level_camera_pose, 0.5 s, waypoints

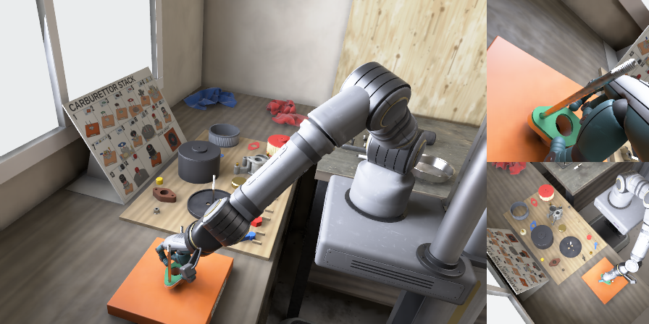R -88 560 511, -2 100 -1, -78 -1 62, 24, tips 13 14 91, 14 63 92, 5 38 54. Base. Camera 1430, 4 49 87, 100 -9 0
R478640378498600499422499562024t500500500i500500500m500500500 B500500500

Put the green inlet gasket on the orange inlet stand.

Rt500499500m500499501
